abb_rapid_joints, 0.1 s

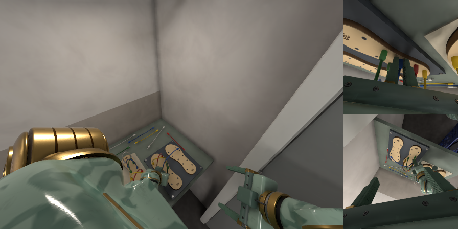R joints 75 32 -90 134 71 -68 7, 309 36 306, 18 63 -76, -83 -32 -46, 100. L joints -33 17 -9 119 -2 -67 75, 259 314 33, 51 28 -81, -50 87 -1, 11. Torso joints 462. Base. Head 46 39. Camera 89 60 707, 54 56 -63, 72 -70 0
T_ROB_R: MoveAbsJ [75.1,31.7,-90.2,133.8,70.8,-68.0,6.8], vmax, fine, tool0;
T_ROB_R: g_MoveTo 100.0;
T_ROB_L: MoveAbsJ [-33.3,17.0,-8.8,118.6,-2.3,-66.8,75.0], vmax, fine, tool0;
T_ROB_L: g_MoveTo 10.7;
Set_torso [462.3];
Set_base [0.0,0.0,0.0];
Set_head [45.8,39.1];

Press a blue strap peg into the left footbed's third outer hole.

T_ROB_R: MoveAbsJ [75.1,31.8,-90.2,133.9,70.8,-68.1,6.9], vmax, fine, tool0;
T_ROB_L: MoveAbsJ [-33.4,17.4,-8.6,118.9,-1.2,-66.9,74.5], vmax, fine, tool0;
T_ROB_L: g_MoveTo 25.7;
